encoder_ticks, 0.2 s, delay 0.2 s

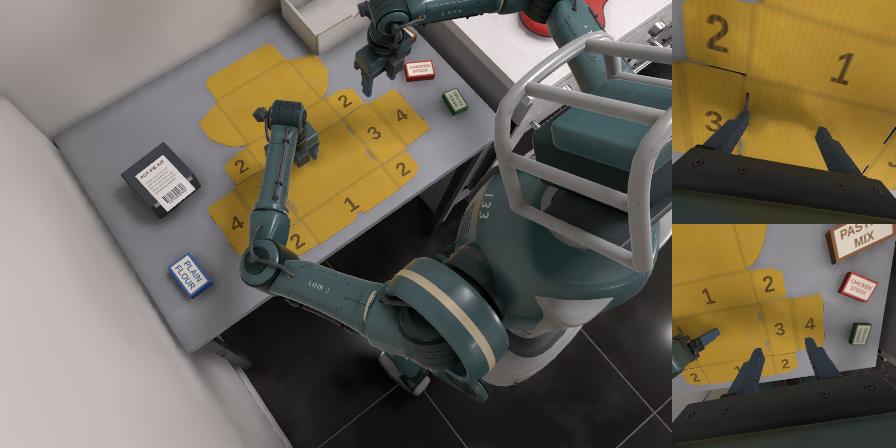R joints 88 29 -87 91 -92 92 -115, 490 -107 171, 0 0 -100, -5 -100 0, 57. L joints 61 23 -70 77 63 -91 44, 518 117 30, -1 0 -100, -9 -100 0, 92. Torso joints 423. Base. Camera 61 410 1121, 25 -23 -94, -67 -74 1
3050,2378,1056,3083,1005,3095,736,57,2743,2307,1249,2923,2763,1008,2546,92,423,0,0,2048

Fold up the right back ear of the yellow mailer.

2967,2346,1020,2894,945,2999,606,9,2719,2295,1240,2888,2744,1045,2530,92,423,0,0,2048
